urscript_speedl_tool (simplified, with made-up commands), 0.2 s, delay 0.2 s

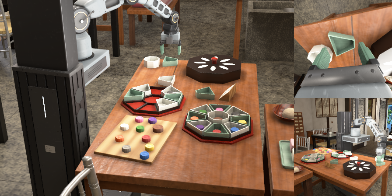R 109 765 2218, 1 100 -1, 98 -1 -20, 80. Base. Camera 834, -1 42 91, 100 2 0

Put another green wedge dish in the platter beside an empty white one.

speedl(in_tool([0.000, 0.001, 0.077, 0.00, 0.00, 0.00]), a=5)
rq_move(39)
set_base([0.000, 0.000, 0.00])
